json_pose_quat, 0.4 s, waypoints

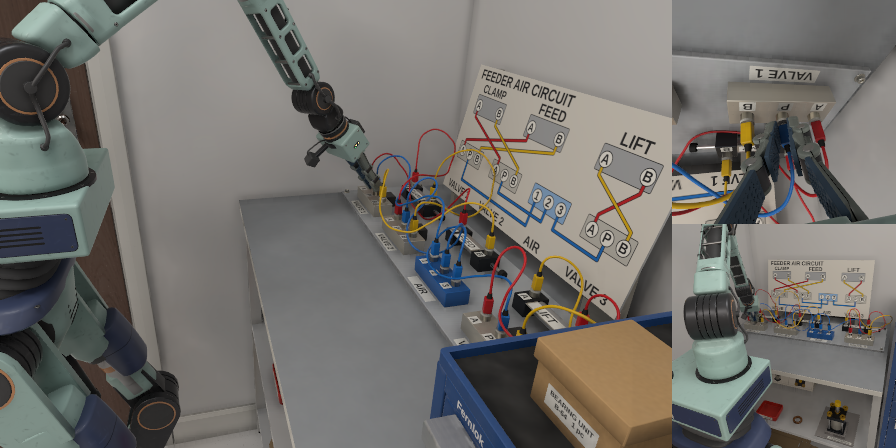R 648 296 77, 57 25 -78, -41 91 -1, 12. Base. Camera 272 -794 504, 23 87 -43, 97 -25 2
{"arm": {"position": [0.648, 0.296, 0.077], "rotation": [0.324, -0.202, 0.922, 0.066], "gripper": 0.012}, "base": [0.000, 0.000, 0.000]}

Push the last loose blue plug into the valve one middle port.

{"arm": {"position": [0.648, 0.295, 0.066], "rotation": [0.316, -0.202, 0.925, 0.063], "gripper": 0.000}}
